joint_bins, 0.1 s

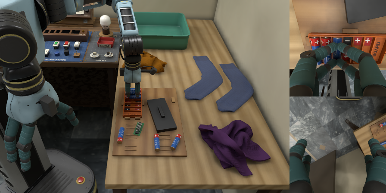R joints 122 43 -101 101 -65 96 147, 445 -165 294, 0 0 -100, 0 100 0, 112, tips 19 -66 131, 19 66 131, -19 66 131, -19 -66 131. L joints 94 79 -114 126 -102 73 -11, 364 302 40, 1 0 -100, 51 -86 0, 0, tips 19 5 130, 19 -7 130, -19 -9 129, -19 4 130. Torso joints 670. Base. Camera 775 -356 691, -36 67 -65, 87 50 3

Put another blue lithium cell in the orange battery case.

128 129 128 129 128 128 128 255 128 128 128 128 128 128 128 128 128 128 128 128 131 130 131 131 131 133 130 0 128 131 129 128 125 129 128 126 129 128 132 129 128 128 128 128
